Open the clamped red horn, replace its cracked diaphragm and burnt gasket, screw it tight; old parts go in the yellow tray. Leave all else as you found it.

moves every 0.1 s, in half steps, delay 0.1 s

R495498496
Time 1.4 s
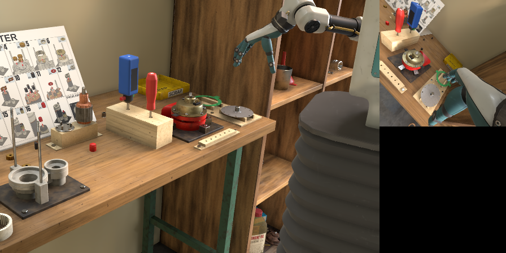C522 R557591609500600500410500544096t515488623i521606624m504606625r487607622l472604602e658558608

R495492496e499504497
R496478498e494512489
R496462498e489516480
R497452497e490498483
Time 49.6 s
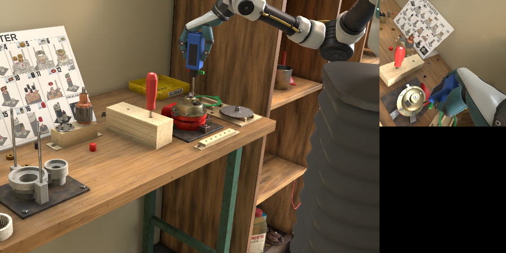C522 R511584602497600498405498530036t517521624i522572625m504572625r487568621l472569609e611564595

R500480497
R500476497
R498480496
R487488496
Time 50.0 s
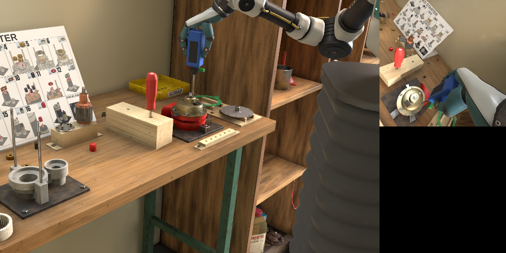C522 R511582602498600497405499531036t517521624i522572625m504572625r487569621l472569609e611562596

R471492496
R460496491
R455500484
R465500479
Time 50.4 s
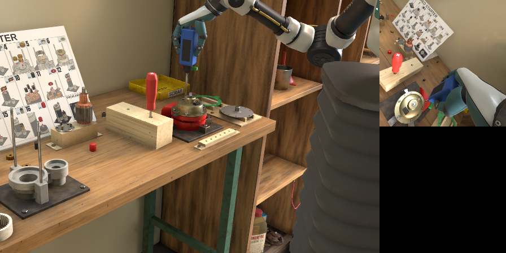C522 R504581601498600497405499531036t517521624i522572625m504572625r487569621l472569609e602567590

R478500480
R491498486
R500494494499500501500
hold
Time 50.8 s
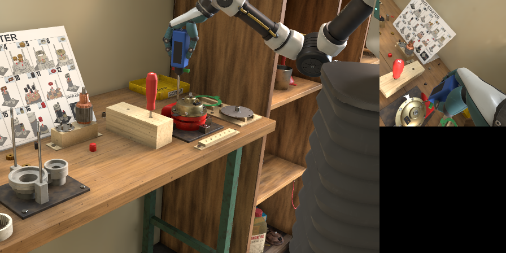C522 R500582598498600497405499530036t517521624i522572625m504572625r487569621l472569609e594572581

hold
hold
hold
R501494496
hold
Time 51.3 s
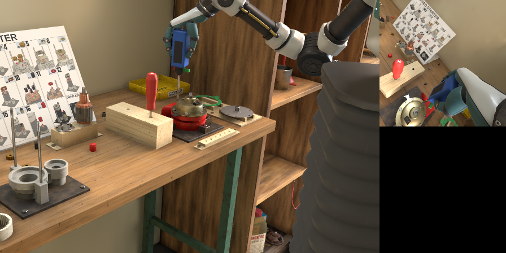C522 R500582598497600497405499531036t517521624i522572625m504572625r487569621l472569609e594572582

R503494497
R503494497
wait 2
R503496497
R503502497t502533489i499481495r500496499
R503510500
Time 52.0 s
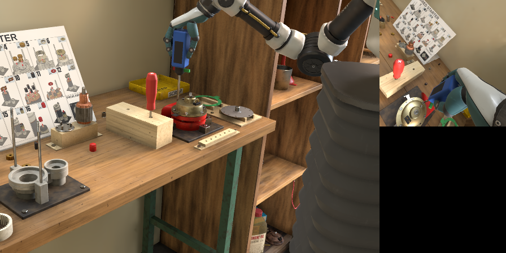C522 R500582598497600497405498531036t517521624i522572625m504572625r487569621l472569609e595572582

R501518499
R501520499
R503524497
hold
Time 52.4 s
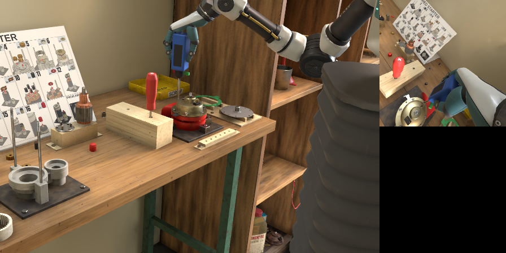C522 R500585598496600497405497530036t518521624i521572625m504572625r487568621l472569609e596573581

R503520500
R500518500
hold
hold
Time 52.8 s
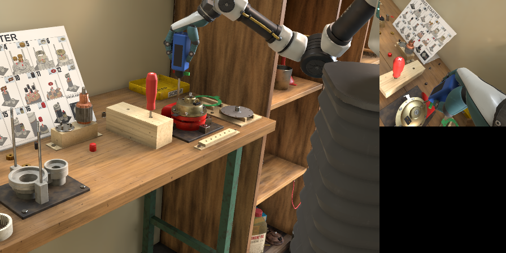C522 R500585598496600497405497530035t518521624i521572625m504572625r487568621l472569609e596573581

hold
hold
R501520499
hold
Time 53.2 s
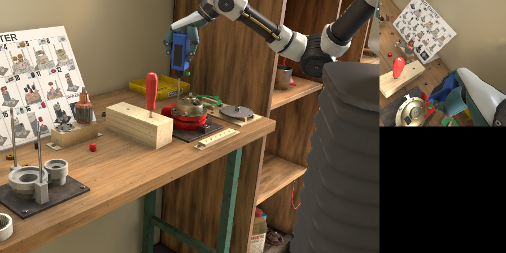C522 R500585598496600497405497530035t518521624i521572625m504572625r487568621l472569609e596573581

hold
hold
hold
hold
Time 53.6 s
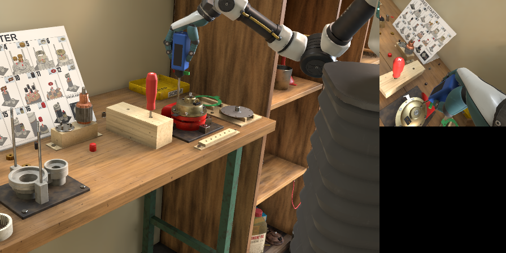C522 R500584598496600497405497530035t518521624i521572625m504572625r487568621l472569609e596573581

hold
hold
hold
hold
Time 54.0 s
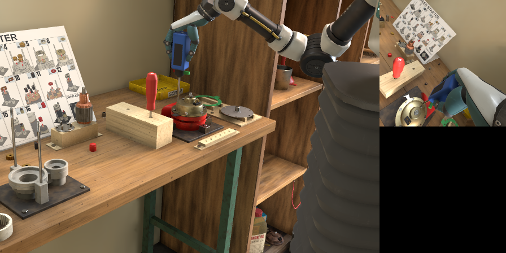C522 R500584598496600497405497530035t518521624i521572625m504572625r487568621l472569609e596572581

hold
hold
R501518499
R501516499
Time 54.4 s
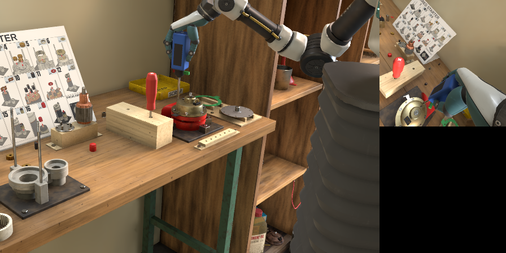C522 R500584598496600497405497530035t518521624i521572625m504572625r487568621l472569609e596573581

R501516499
R503514497
hold
hold
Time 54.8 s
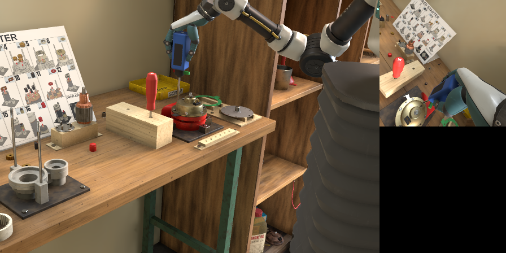C522 R500584598496600497405497530035t518521624i521572625m504572625r487567621l472569609e596572582

R501512499
hold
hold
hold
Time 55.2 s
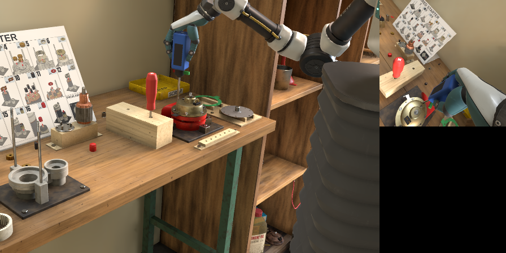C522 R500584598496600497405497530035t518521624i521572625m504572625r487568621l472569609e596572582

hold
hold
hold
R501496496
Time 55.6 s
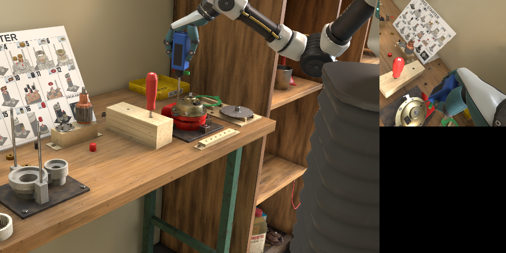C522 R500584598496600497405497530035t518521624i521572625m504572625r487568621l472569609e596572582

R501482496
R500478497
R498480496
R493486483
